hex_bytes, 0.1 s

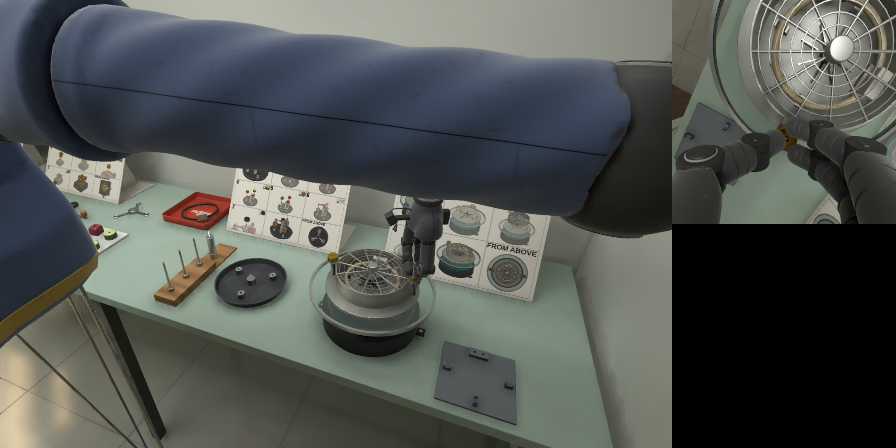R 184 534 669, -1 100 -1, -9 1 100, 0, tips 0 -10 173, 15 11 177, -15 15 177. Base. Camera 725, 0 53 85, 100 0 0

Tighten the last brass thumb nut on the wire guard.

8008008007FE7FA9A7FFF800800800800800800800800800800800800
